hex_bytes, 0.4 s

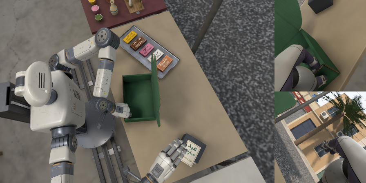R 120 735 -13, 68 62 39, 25 -69 68, 96, tips 15 -12 123, 21 106 124, 4 106 125, -13 107 122, -28 104 102. L -117 966 176, 0 100 1, -99 0 12, 0, tips 15 -39 124, 18 -52 126, 6 -51 124, -10 -42 57, -22 -41 52. Base. Camera 1029, -4 95 32, 100 4 0

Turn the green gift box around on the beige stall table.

8008008008008008000008008008008008008008008008008008008008008008007328B580681081AB6AFE88008008007F981B7F3800800800800800800800800800800800800
